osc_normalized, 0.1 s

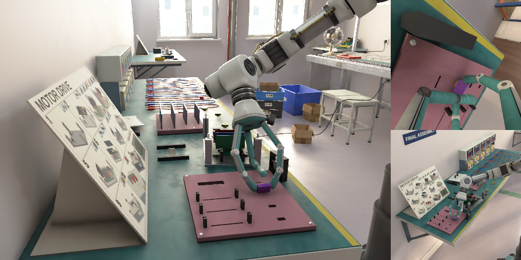R 539 62 24, 7 64 -76, 19 74 64, 39, tips 0 33 176, 18 10 200, -20 12 201. Base. Camera 852 605 361, -27 -91 -32, -96 29 -1

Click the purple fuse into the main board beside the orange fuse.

[0.000, 0.000, 0.000, 0.000, 0.000, 0.000, 0.72, 0.000, 0.000, 0.000, 0.000, 0.000, 0.000, 0.000, 0.000, 0.000, 0.000, 0.000, 0.000]
